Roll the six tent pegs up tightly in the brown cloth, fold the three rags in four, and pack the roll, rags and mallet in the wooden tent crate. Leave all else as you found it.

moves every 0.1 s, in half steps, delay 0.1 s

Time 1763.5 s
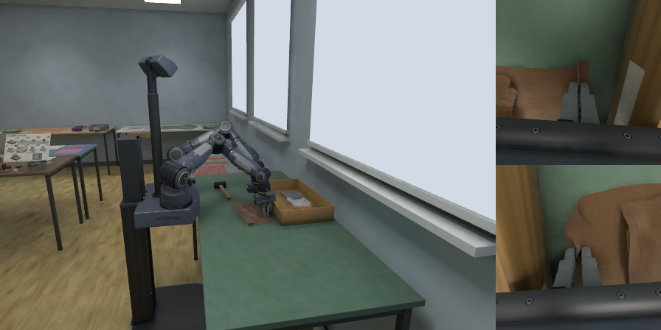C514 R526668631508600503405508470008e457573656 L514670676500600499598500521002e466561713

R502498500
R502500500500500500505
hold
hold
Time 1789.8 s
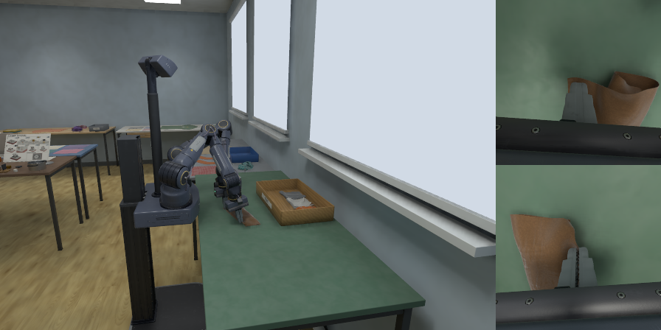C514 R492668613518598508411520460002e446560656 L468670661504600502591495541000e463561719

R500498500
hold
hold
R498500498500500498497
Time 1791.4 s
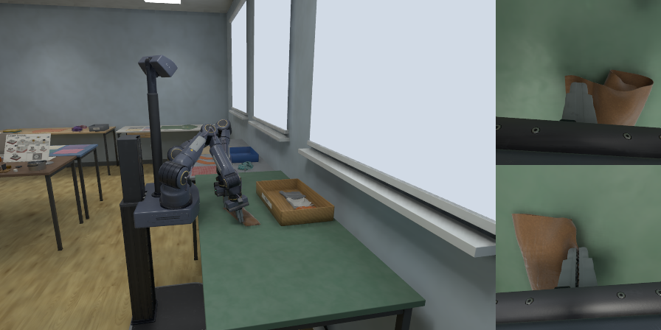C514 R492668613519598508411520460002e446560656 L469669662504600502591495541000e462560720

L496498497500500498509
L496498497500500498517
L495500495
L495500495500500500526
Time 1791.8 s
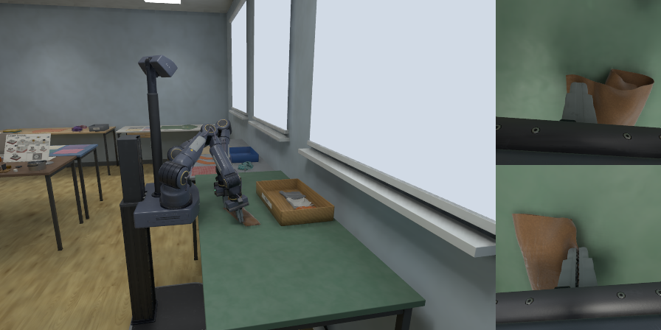C514 R492668613519598508411520460002e446560656 L469668661505600502591494541000e462559720

hold
L494498497500500500521
L495498495
L495498495
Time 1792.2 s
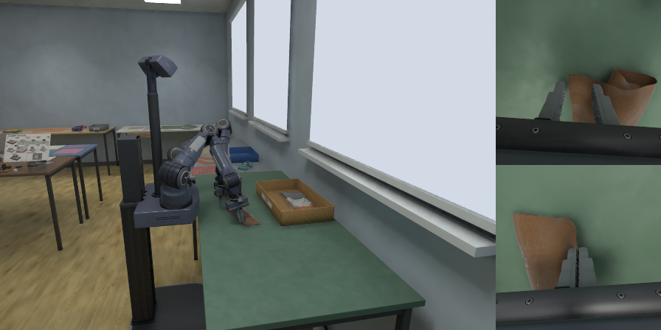C514 R492668613519598508411520460002e446560656 L468668661505600502591495541034e463559719

hold
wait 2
L498502500
L498506500
L498508500
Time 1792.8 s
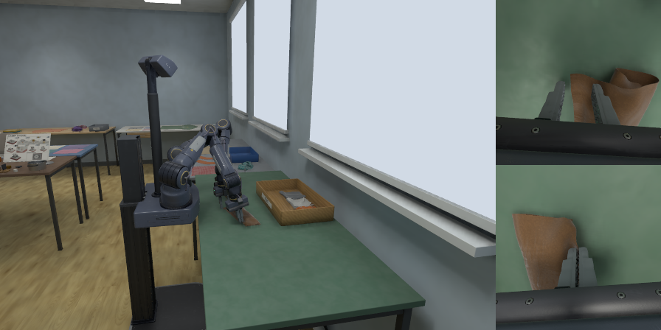C514 R492668613519598508411520460002e446560656 L467669660505600502591494541034e463559719

L500508498
L500506498500500502500
L498502500
hold
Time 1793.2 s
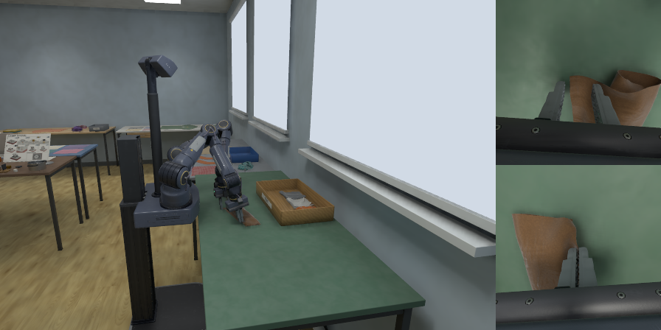C514 R492668613519598508411520460002e446560656 L468670660504600502591495541034e464561718

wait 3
L498502498
hold
L498504498
L498504498500500500496
hold
L498502500
hold
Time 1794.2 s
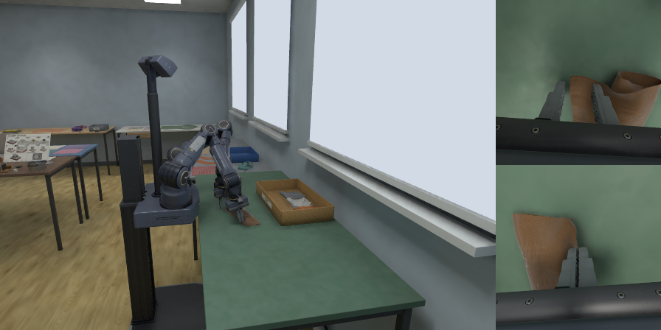C514 R492668613519598508411520460002e446560656 L467670661504600502591496541034e464561719

L500502500
hold
L502502500502500498495
hold
L506502501500500498493
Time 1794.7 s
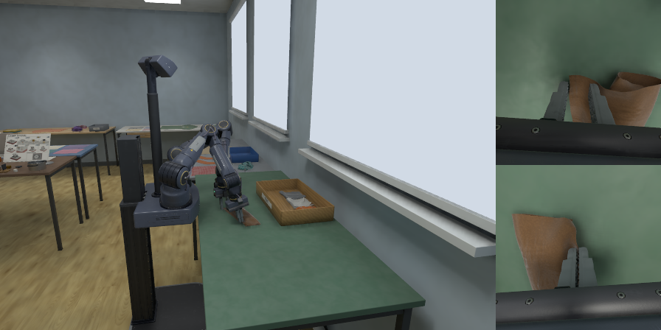C514 R492668613519598508411520460002e446560656 L467671660504600502591496541026e464561719

L508502503
L508502503500500498496
hold
L502502500502500500495
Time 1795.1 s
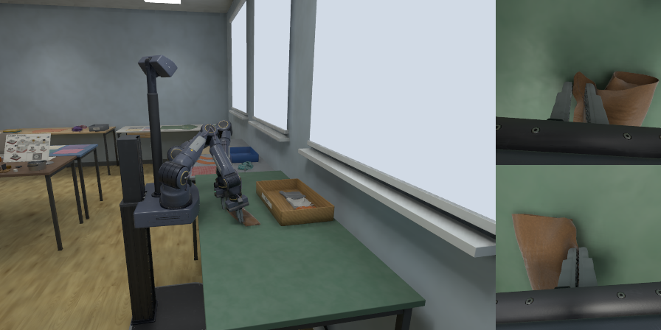C514 R492668613519598508411520460002e446560656 L468671661504600502591496541016e464561719

L504502501
L502502500500500500497
L502504502
L502502502500500500497
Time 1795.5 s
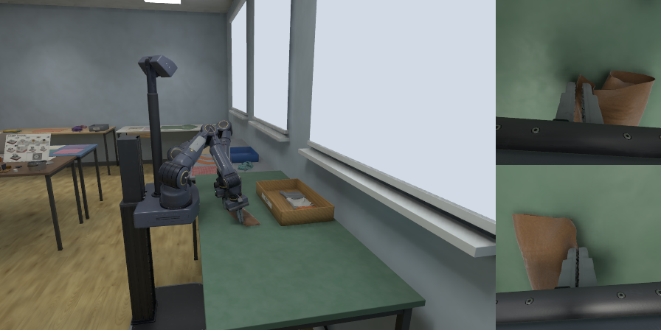C514 R492668613519598508411520460002e446560656 L469670661504600502591495541008e464561719

L504502503
hold
L502504500
L502502502
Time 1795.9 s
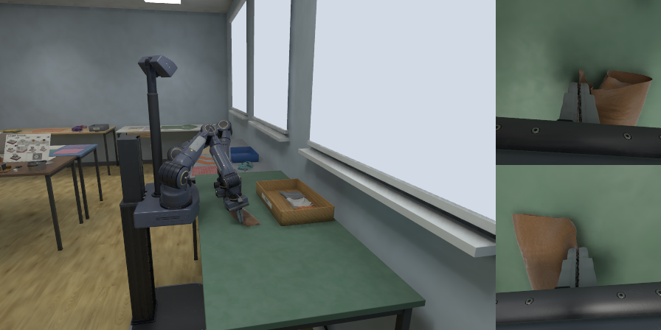C514 R492668613519598508411520460002e446560656 L470670662504600502591495541002e463561719

L504502503
hold
hold
hold
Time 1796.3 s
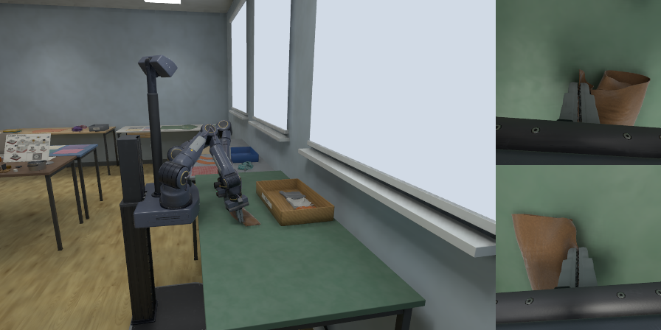C514 R492668613519598508411520460002e446560656 L471670662504600502591495541002e463561720

hold
L498504500500500500497
hold
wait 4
R500490502499500508500e498496498 L498492500500498498500
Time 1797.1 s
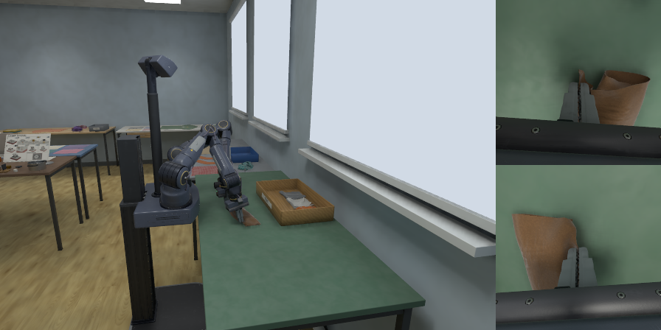C514 R492668613519598508411520460002e446560656 L471670662504600502591495540002e463561720

R500482502496500513500e497488495 L498478498501498496500
R500478500495500515500 L497470495503498496500
R502478498494500513500 L497470495503500496500
R504478499496500509500 L500470498
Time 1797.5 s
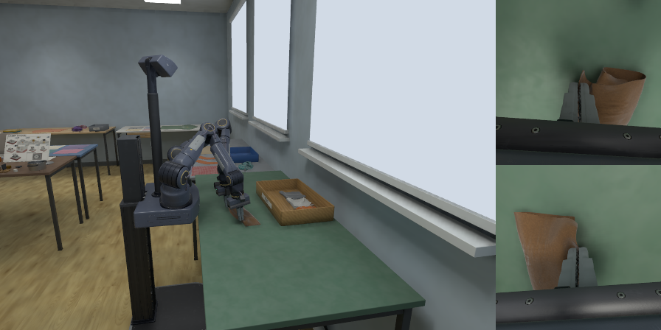C514 R492665613511599506410513459002e446558655 L471667662506600503591493542002e462558719

R506478501 L504470501500500498500
R508480503500500500500 L508472503
R509480504500500498500 L508472503500500498500
R509478504 L510472502
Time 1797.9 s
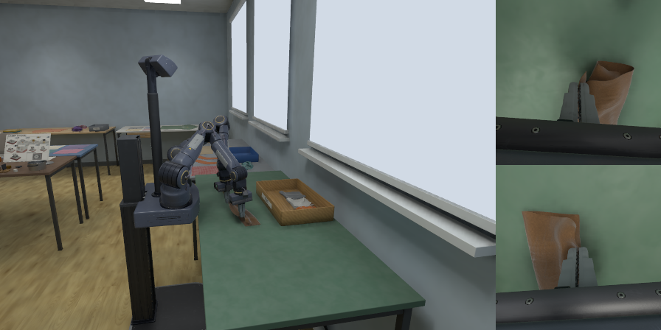C514 R494661614507600504409508459002e444556655 L472661662508600503591492541002e459553720

R509478506500500498500 L510472502502500498500
R509478504 L509474504
R509480504 L511476504500500498500
R513484504 L517478505
